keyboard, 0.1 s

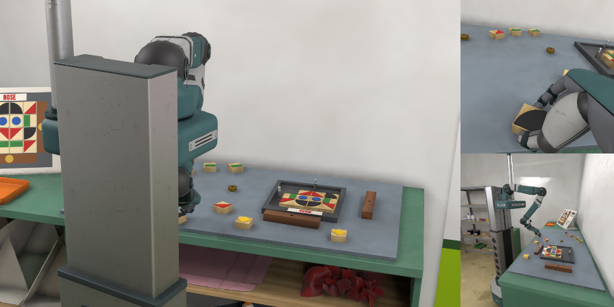R -135 791 1710, -38 85 35, 67 -1 74, 22, tips 15 21 124, 15 73 126, 6 44 67. Base. Camera 821, 1 33 94, 100 -2 0

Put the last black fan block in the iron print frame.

> w1 k3 q5 l4 x14
